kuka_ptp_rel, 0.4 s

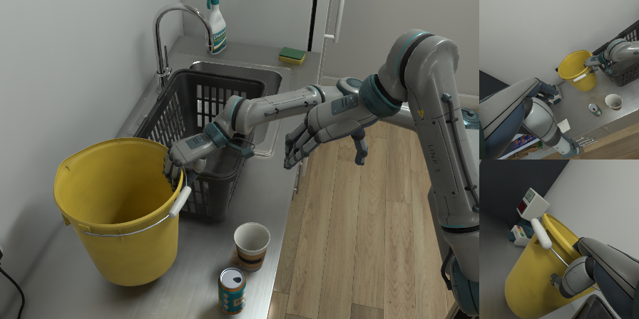R joints 98 16 97 56 -84 -48 21, 758 45 262, 33 24 -91, 75 52 41, 0, tips 17 37 120, 20 54 121, 4 49 122, -13 51 120, -27 63 108. L joints 141 42 101 74 35 148 154, 457 216 547, 0 0 -100, -100 0 0, 93, tips 15 10 122, 21 -103 119, 4 -105 123, -13 -106 119, -28 -102 98. Torso joints 840. Camera 537 826 1100, 7 -72 -69, -99 -10 1

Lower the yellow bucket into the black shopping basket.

R: PTP_REL {A1 0.64, A2 0.22, A3 -0.13, A4 0.50, A5 0.10, A6 -0.17, A7 0.64}
L: PTP_REL {A1 -0.06, A2 0.04, A3 0.01, A4 -0.06, A5 0.00, A6 -0.06, A7 -0.04}
